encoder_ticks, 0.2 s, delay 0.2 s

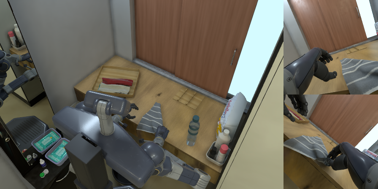R joints 51 53 -127 113 -32 -58 93, 450 -29 840, 49 21 -85, 80 27 53, 0, tips 17 46 121, 22 59 126, 4 55 124, -13 51 122, -28 53 109. L joints 10 -26 -4 122 32 -19 -17, 451 183 897, 68 -22 -70, -74 -19 -65, 42, tips 15 -18 125, 21 -75 125, 4 -75 125, -13 -76 122, -27 -78 109. Torso joints 553. Base. Camera -413 -544 2235, 55 43 -72, 60 -80 -1
2626,2649,608,3331,1684,1392,3108,0,17,46,121,22,59,126,4,55,124,-13,51,122,-28,53,109,2167,1750,2004,3439,2414,1831,1855,42,15,-18,125,21,-75,125,4,-75,125,-13,-76,122,-27,-78,109,553,0,0,2048

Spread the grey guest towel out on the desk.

2627,2647,607,3330,1683,1389,3109,0,18,61,114,20,43,120,5,50,122,-13,51,122,-28,53,109,2071,1636,1976,3397,2397,2066,1767,42,15,-18,125,21,-75,125,4,-75,125,-13,-76,122,-27,-78,109,553,0,0,2048
